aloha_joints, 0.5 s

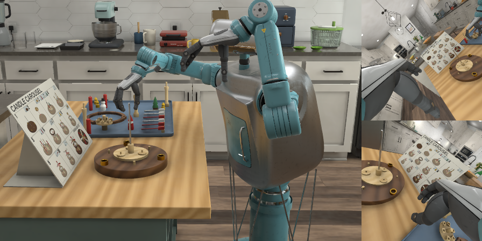R joints 110 68 -75 124 80 -71 51, 527 -232 144, -1 19 -98, 98 18 2, 39, tips 15 20 124, 23 74 126, 7 74 125. L joints 112 60 -18 111 98 -114 27, 420 316 381, 23 -11 -97, -87 42 -26, 96, tips 15 12 123, 21 -106 124, 4 -106 125. Torso joints 146. Base. Camera 875 1480 626, -30 -91 -30, -95 31 0
[1.951, 1.053, -0.310, 1.932, 1.706, -1.983, 0.463, 1.00, 0.015, 0.012, 0.123, 0.021, -0.106, 0.124, 0.004, -0.106, 0.125, 1.916, 1.193, -1.302, 2.160, 1.391, -1.244, 0.894, 0.41, 0.015, 0.020, 0.124, 0.023, 0.074, 0.126, 0.007, 0.074, 0.125, 0.146, 0.000, 0.000, 0.000]

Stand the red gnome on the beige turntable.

[1.951, 1.053, -0.311, 1.932, 1.705, -1.984, 0.463, 1.00, 0.015, 0.012, 0.123, 0.021, -0.106, 0.124, 0.004, -0.106, 0.125, 1.858, 1.493, -1.277, 2.188, 1.421, -1.242, 0.554, 0.41, 0.015, 0.020, 0.124, 0.023, 0.074, 0.126, 0.007, 0.074, 0.125, 0.146, 0.000, 0.000, 0.000]
